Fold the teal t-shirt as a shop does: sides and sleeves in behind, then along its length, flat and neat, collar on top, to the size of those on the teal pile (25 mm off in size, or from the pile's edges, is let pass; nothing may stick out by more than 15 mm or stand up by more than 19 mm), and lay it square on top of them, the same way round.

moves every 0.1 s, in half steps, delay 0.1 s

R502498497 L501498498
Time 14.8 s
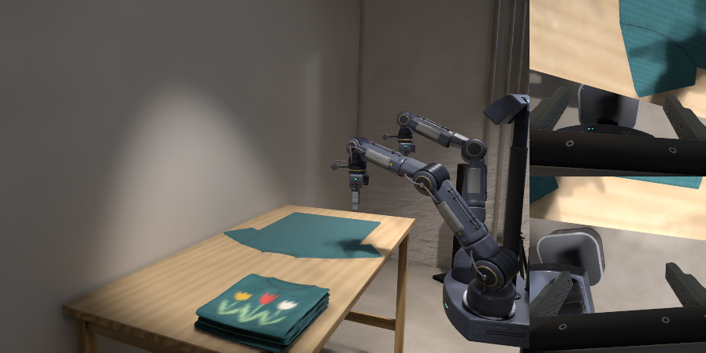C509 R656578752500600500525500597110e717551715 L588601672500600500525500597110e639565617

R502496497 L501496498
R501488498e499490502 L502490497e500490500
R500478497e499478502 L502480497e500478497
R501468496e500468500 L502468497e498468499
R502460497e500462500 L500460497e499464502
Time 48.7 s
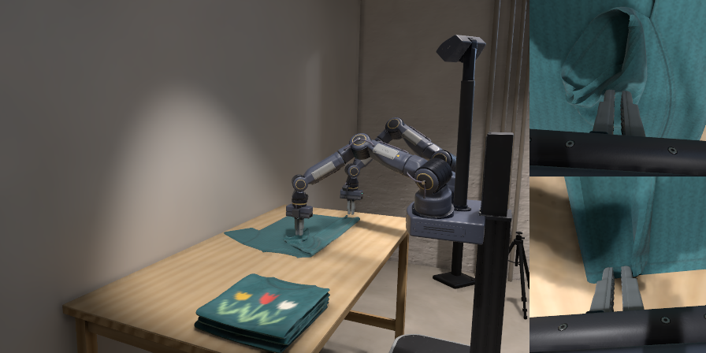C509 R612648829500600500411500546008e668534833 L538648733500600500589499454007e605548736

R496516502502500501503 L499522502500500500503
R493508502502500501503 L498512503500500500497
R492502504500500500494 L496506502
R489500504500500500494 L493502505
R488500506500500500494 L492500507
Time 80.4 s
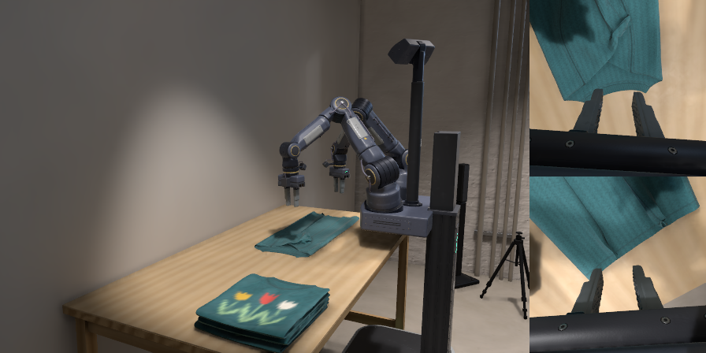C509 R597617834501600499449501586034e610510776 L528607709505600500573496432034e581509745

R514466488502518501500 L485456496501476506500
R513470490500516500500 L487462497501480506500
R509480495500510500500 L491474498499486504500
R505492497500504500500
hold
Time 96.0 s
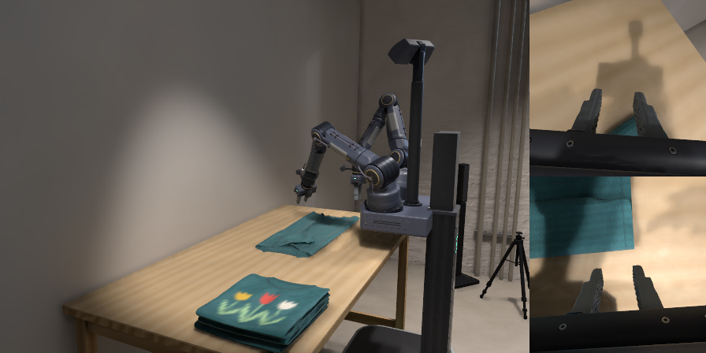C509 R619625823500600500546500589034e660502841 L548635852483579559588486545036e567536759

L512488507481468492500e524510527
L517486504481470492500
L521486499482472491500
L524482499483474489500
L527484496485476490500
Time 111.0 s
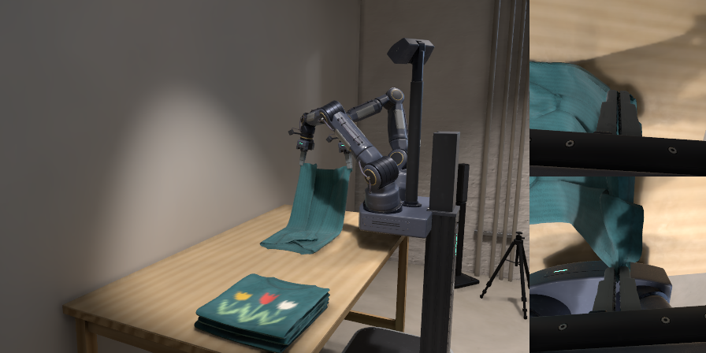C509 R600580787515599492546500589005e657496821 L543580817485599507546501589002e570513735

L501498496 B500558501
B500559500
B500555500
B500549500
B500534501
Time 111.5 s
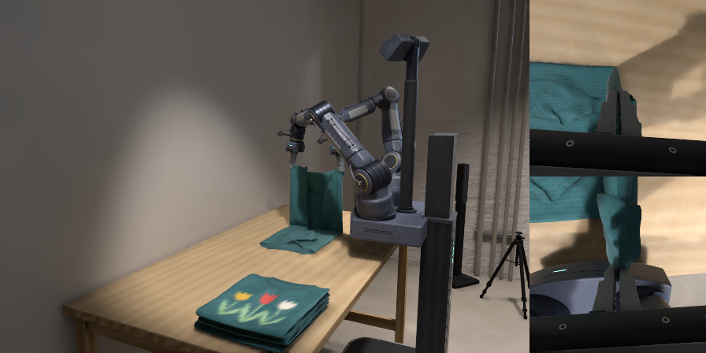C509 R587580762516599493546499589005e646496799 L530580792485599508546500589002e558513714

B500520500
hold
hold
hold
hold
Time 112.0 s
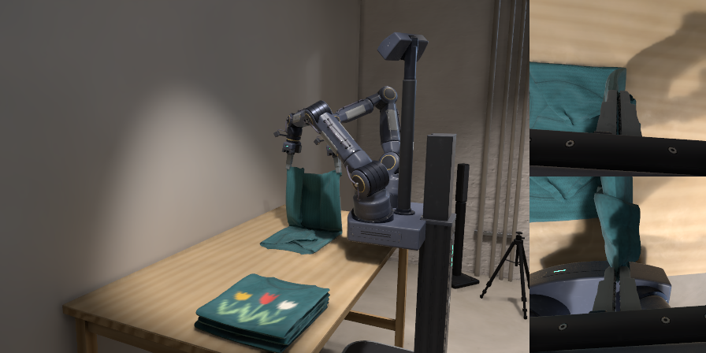C509 R584580757516599492546500589005e642496791 L527580786485599508546500589002e554513705

hold
hold
hold
hold
hold
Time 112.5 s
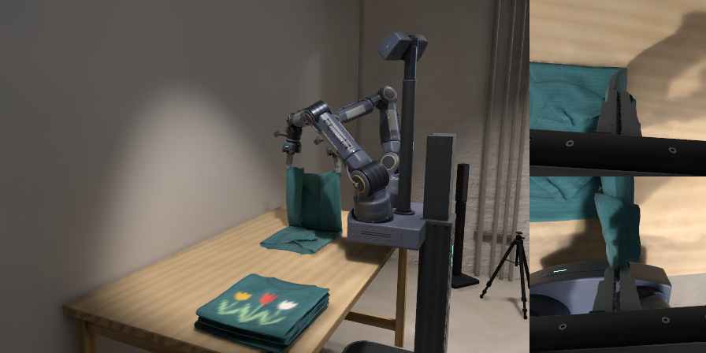C509 R584580756515599492546500589005e642496791 L527580786485599508546500589002e554513705

hold
hold
hold
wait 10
R500504490 L499504492
R497510482 L497510485
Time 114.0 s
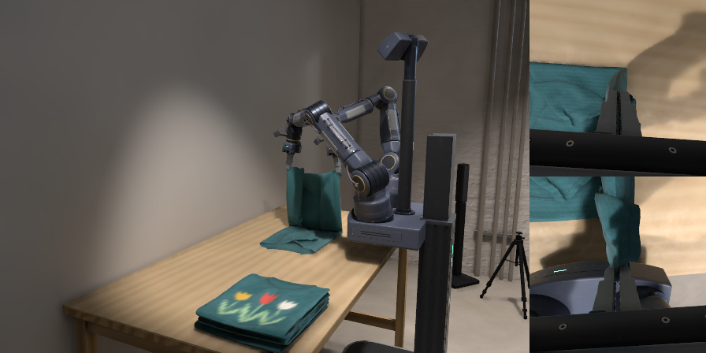C509 R584580756515599492546500589005e642496791 L527580786485599508546500589002e554513705

R493516474 L490516477503500500500
R488522470501500498500 L487520472
R485528465 L485526465504500498500
R482530462504500498500 L483530461504500498500
R481532459507500498500 L483532458505500497500
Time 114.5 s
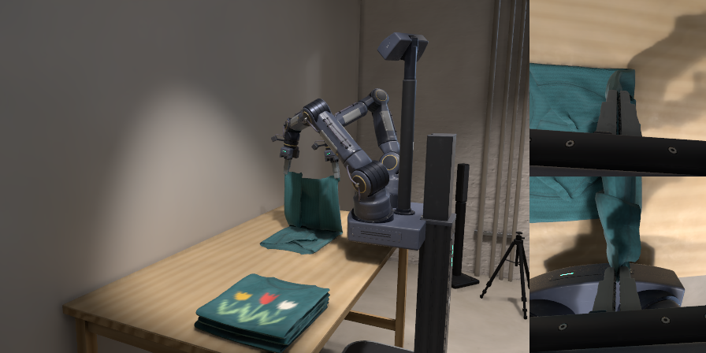C509 R580586749516598493546498589005e632498793 L523586779485598510546498589002e552511700

R481534457507500498500 L481534457505500497500
R481536457507500498500 L478534457508500496500
R481536457508500496500 L480536458508500496500
R481536457508500496500 L481536457509500495500
R479538455509502495500 L481536457511500496500
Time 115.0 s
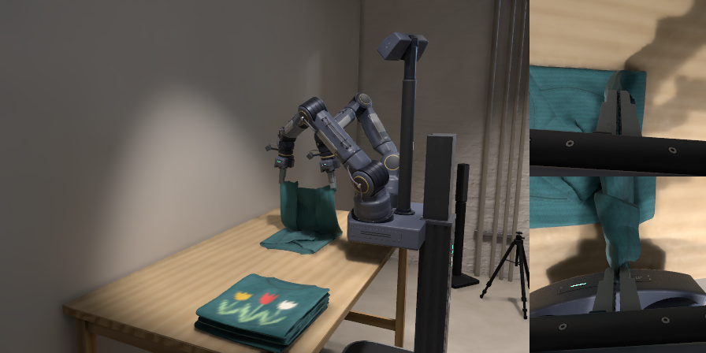C509 R575596738520598501546490588005e613503791 L518596768489598516546491588002e547510690

R481538457509500495500e422532466 L481536457511500496500
R481538457511500496500 L481538457512500494500
R480540458511500496500 L480540458512500494500
R481540459512500494500 L480538458512500494500
R481540459512500494500 L480540458511500493500
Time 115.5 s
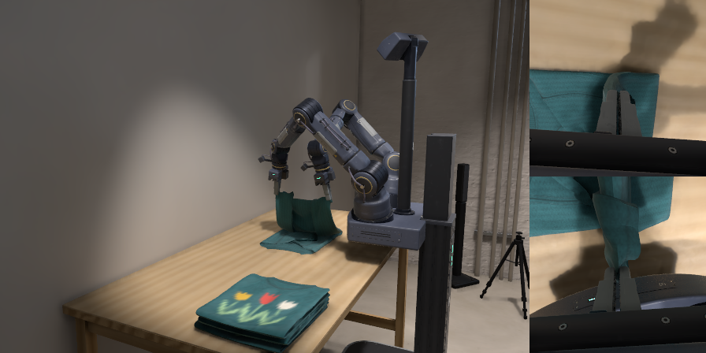C509 R569608726526596511545478586005e589513777 L511607756494596527545478587002e540512677

R482536462511500496500 L483536461511500493500
R490522477507500498500 L492524475
R499508492 L499508492503500500500
hold
hold
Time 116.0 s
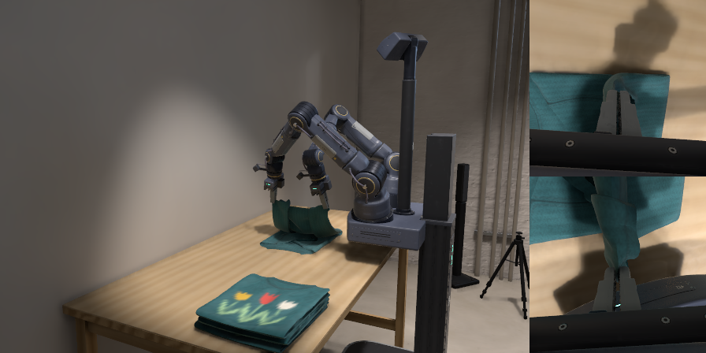C509 R566613721528595517545472585005e582517770 L509613751497595532544472585002e537514671

hold
hold
L502498501
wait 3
R495516483505500497500 L494516485505500497500
R486534466509500495500 L485534468511500496500
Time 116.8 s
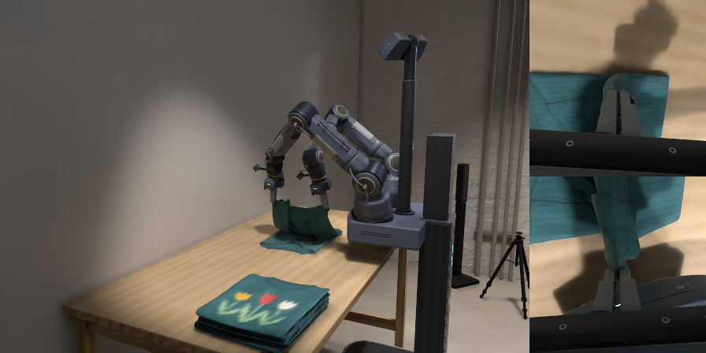C509 R566613721528595517545472585005e582517770 L509613751497595532544472585002e537514672

R481544457512500494500e454550443 L478544457512500494500
R481544459512500494500 L480542458512500494500
R483544461511500496500 L481542459512500494500
R481544459509500495500 L483544458512500494500e468548447
R483544458509500495500 L481544459511500496500e470552448
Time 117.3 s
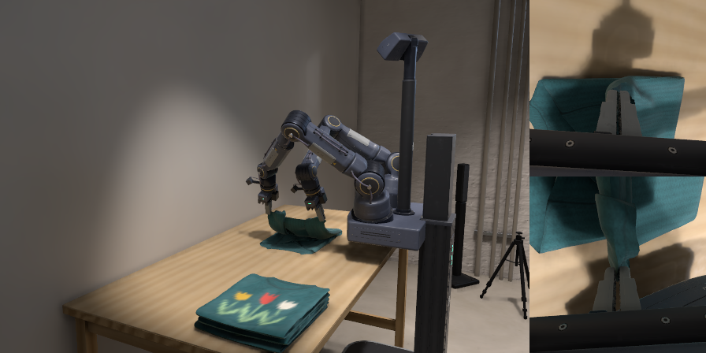C509 R560625710533590526543460581004e572529755 L503625740502591542542461582002e530522660

R481546459508500496500 L480546461509500495500
R483546461508500496500 L480544461508500496500
R483546461507500498500 L481544459508500496500
R484546459507500498500 L481546459507500498500
R483546461 L481546459504500498500
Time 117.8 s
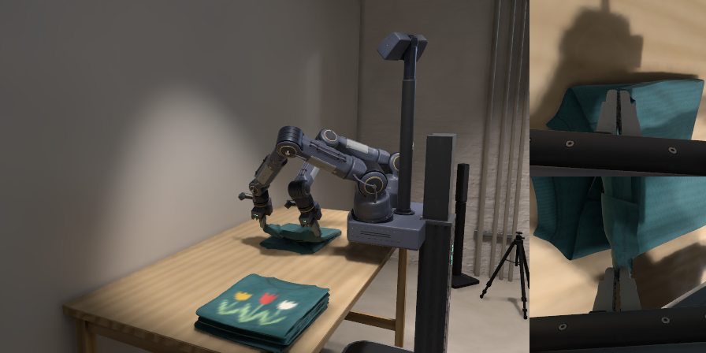C509 R555637699537587533541452578004e566543738 L497637729506587550541452578002e523536647

R485544465503500500500 L482542465504498498500
R487536472503498500500 L487536472
R490528474 L490528477
R493524479 L492522481
R496518486 L493516484
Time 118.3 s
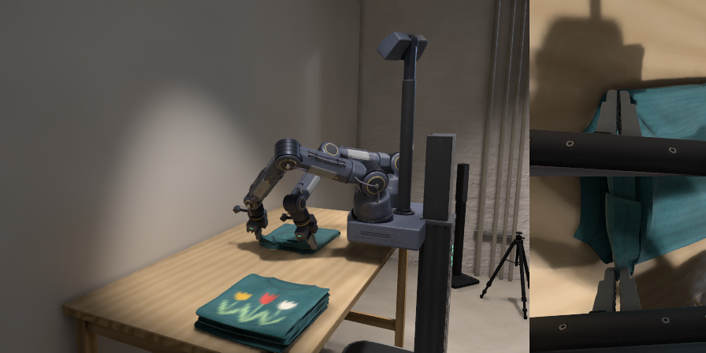C509 R551647690538585536540450577005e566556726 L493647721507585552540450577002e521546640

R498512490 L496512489500500500500
R499506494
L500500500
hold
hold
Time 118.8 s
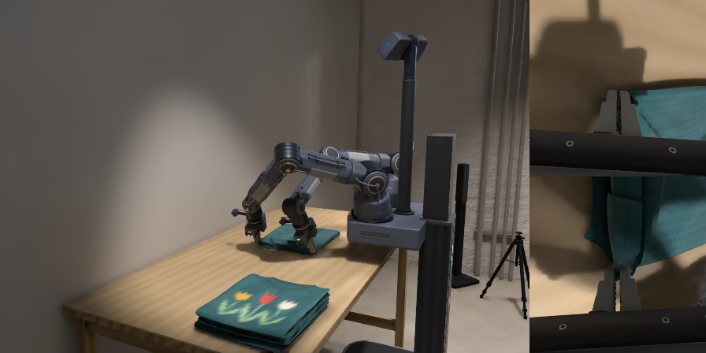C509 R550650688538585536540450577005e567560723 L491650719507585552540450577002e521549639

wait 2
R500498497493502505509 L502500497492500504512
R498498493487502507514 L499500494487500507517
R498498493480500509500e492478539 L498496493480500512500
R498498490476500511518 L498498490476500511515
R497496488472500516500 L496496489472500513500
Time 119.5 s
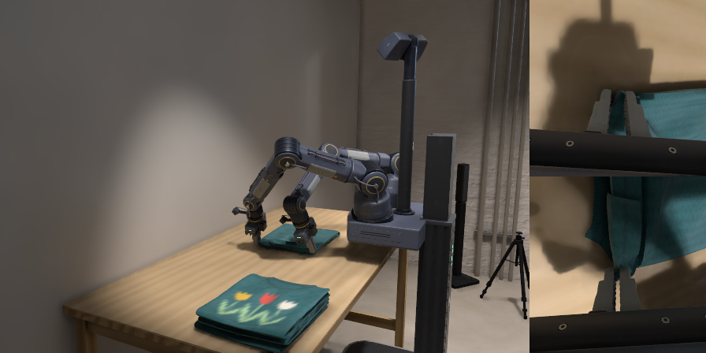C509 R549650687535589529542458580005e566557727 L491650717503590544542458581019e521543644

R496498486471500517508 L496498486470500515500
R493500484470500515500 L494498482472500516500
R489500481470500515500 L491500480470500515500
R491500480474500513500 L491500480473500514500
R492502478477500512500e495500532 L491500480477500512503
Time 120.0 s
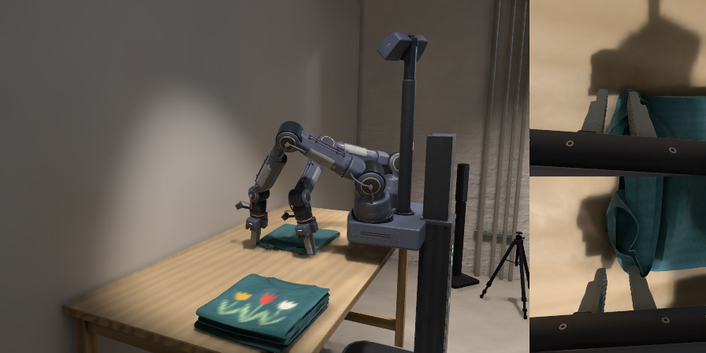C509 R547650683522598504546486588025e564550739 L489650713491598520545486588023e524531663

R490504477483500509500 L492502475483500509500
R490502474487500507500 L490502474484500507500e502498522
R489502476491500505500 L489502476e501502508
R489500476493500502500 L489500476495500503503e498502499
R490496477496500502500 L490496477e499502489
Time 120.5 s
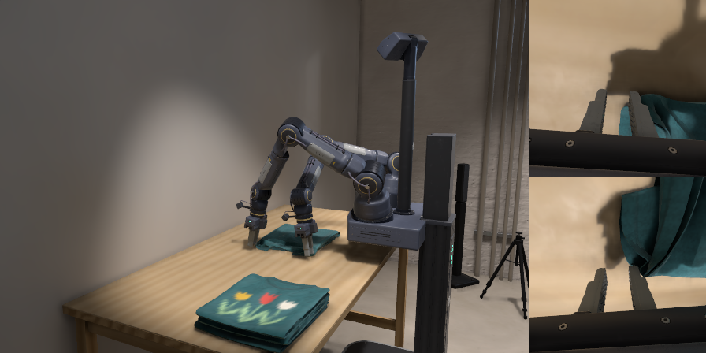C509 R544651677514598489546503589025e564551743 L485651707483598505546503589026e526528672

R492490481499500502503 L492490481e499498482
R495474483503500500500 L495472483e504490473
R498454490504500498506 L499454489501500498505e511478468
R513440513 L515438507501500496500
R525432536 L530430527499500492508
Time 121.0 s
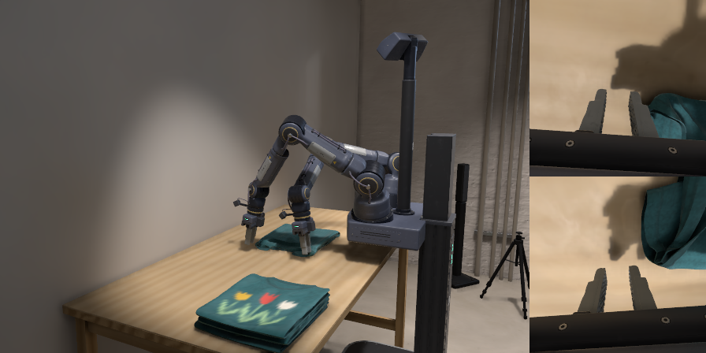C509 R541646672514598489546503589031e564550739 L483646702483598505546504589026e528525666

R532430549 L538424538498500490500
R532430549501500498505 L538426536498500490500
R534430547 L538424533498500490500
R534428547504500498503e526448551 L539424534498500490505
R535428549 L539424534498500490500
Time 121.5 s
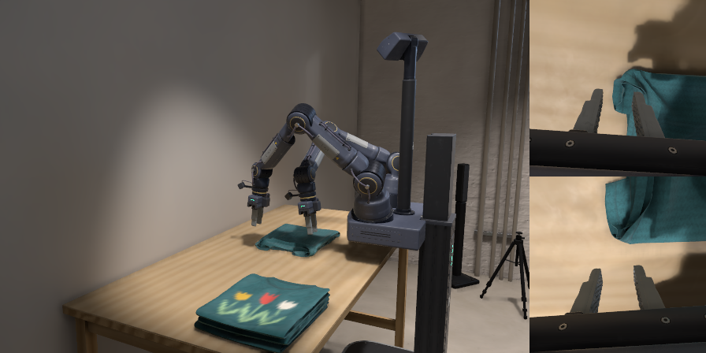C509 R548628683514598490546503589036e569533752 L491627710491600503546502589034e535515665

R534430547501500498503 L538426536498500490503
R535430549501500498500 L538424536498500490500
R532434543 L538430533498500490500
R522458527 L525454520
R510484510501500498500 L511482509
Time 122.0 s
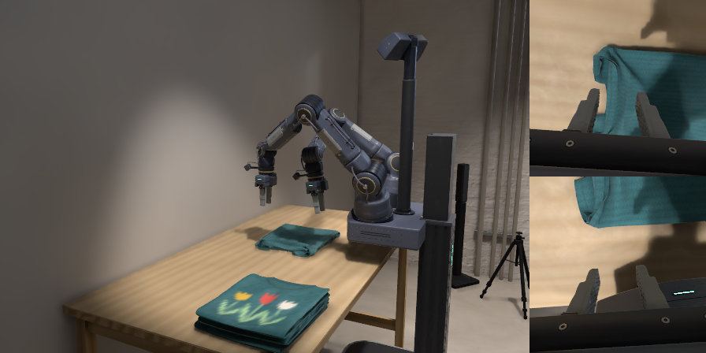C509 R557608696515599491546501589042e580518766 L502606719500600501546500589042e543507665

L502498501
hold
hold
hold
R507502516 L506504499500506500503
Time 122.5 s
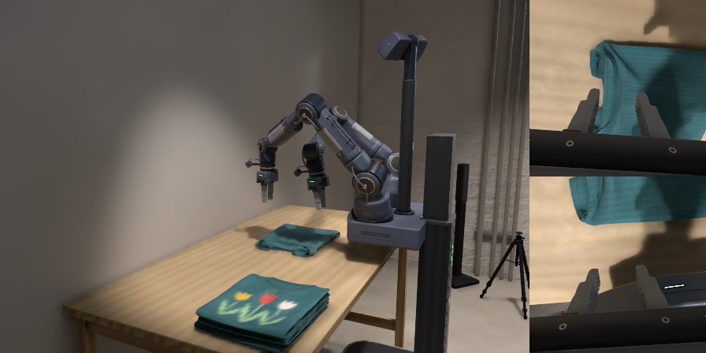C509 R558608696515598492546500589042e580519766 L502605720500600501546499589042e543507665

R512504533e507500529 L508510496500514500506
R517504547e512498540 L511514496500520500500
R519504553 L512514494499522502505
R519506559 L512516494499524502500
R522508562 L513518493500524500504
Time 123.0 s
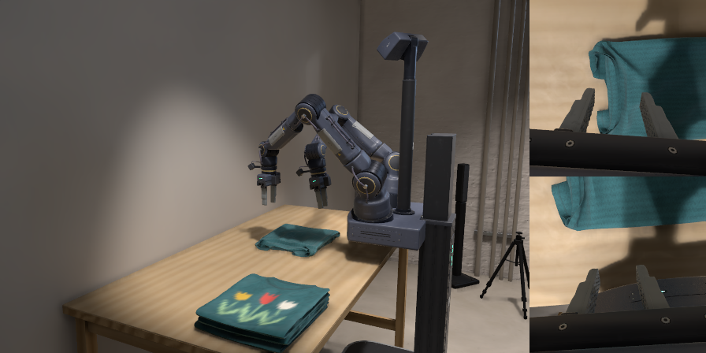C509 R561609708515598492546500589042e584517775 L504609718500600500561500579053e543508664

R523508567 L515520494500526500500
R523508570 L515520494500528500505
R524508573e536496552 L516522493500532500500
R525508571e537498550 L516522493500532500506
R527508572e541496548 L517524491500532500500
